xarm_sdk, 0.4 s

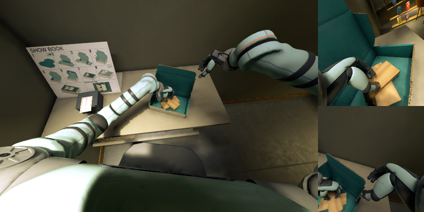R 467 -137 272, 0 39 -92, 99 -12 -5, 32, tips 13 17 104, 18 61 105, 3 62 106. L 459 -17 50, -17 -16 -97, -70 72 0, 18, tips 13 -23 105, 18 -54 106, 3 -54 105. Base. Head 6 56. Camera 110 6 603, 47 5 -88, 10 -100 -1
right.set_servo_cartesian([467.1, -136.9, 272.4, -177.1, -23.0, 81.9])
right.set_gripper_position(338)
right.move_thumb(12.9, 17.0, 104.3)
right.move_index(18.0, 61.0, 105.2)
right.move_middle(3.4, 62.3, 105.5)
left.set_servo_cartesian([459.5, -16.6, 49.9, 179.7, -13.8, -135.8])
left.set_gripper_position(189)
left.move_thumb(12.6, -23.4, 104.7)
left.move_index(17.8, -53.8, 105.6)
left.move_middle(3.4, -54.0, 105.5)
base.move(0.0, 0.0, 0.0)
head.move(5.5, 56.3)

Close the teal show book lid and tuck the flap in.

right.set_servo_cartesian([500.8, -73.5, 275.4, -179.6, -29.9, 79.3])
right.set_gripper_position(307)
right.move_thumb(13.0, 18.5, 104.0)
right.move_index(17.9, 60.2, 105.0)
right.move_middle(3.4, 60.0, 105.1)
left.set_servo_cartesian([459.6, -16.6, 42.2, 180.1, -13.9, -135.8])
left.set_gripper_position(157)
left.move_thumb(12.6, -25.4, 104.7)
left.move_index(17.8, -52.8, 105.6)
left.move_middle(3.4, -53.1, 105.5)
base.move(0.0, 0.1, 0.0)
